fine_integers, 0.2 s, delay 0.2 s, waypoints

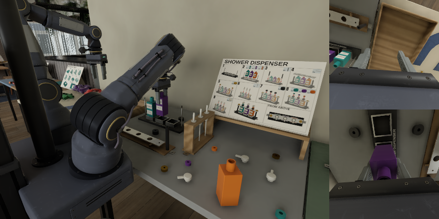R 574 22 140, 0 0 -100, -100 0 0, 50. L 372 300 281, 0 0 -100, -19 98 0, 66. Base. Camera -163 -608 444, 72 60 -35, 63 -77 -2
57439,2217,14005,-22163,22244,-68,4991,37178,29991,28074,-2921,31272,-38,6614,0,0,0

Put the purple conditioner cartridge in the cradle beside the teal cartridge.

57467,2136,10218,-22169,22254,-64,3903,37198,29979,28066,-2847,31290,8,6614,-2,-53,-5
